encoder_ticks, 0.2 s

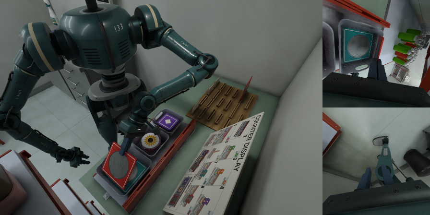R joints 16 51 -104 66 -29 12 -138, 114 -315 565, -7 41 -91, -100 2 8, 30. L joints 70 26 -93 110 -132 45 120, 426 -83 975, 31 -64 -71, 29 -65 71, 2. Torso joints 478. Base. Camera 765 -76 1509, -64 30 -71, 45 89 -3
2236,2625,870,2804,1717,2182,477,30,2844,2339,990,3298,541,2555,3414,2,478,0,0,2048

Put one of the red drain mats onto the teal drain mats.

2236,2625,870,2804,1717,2182,477,30,2804,2338,985,3275,506,2534,3412,0,478,0,0,2048
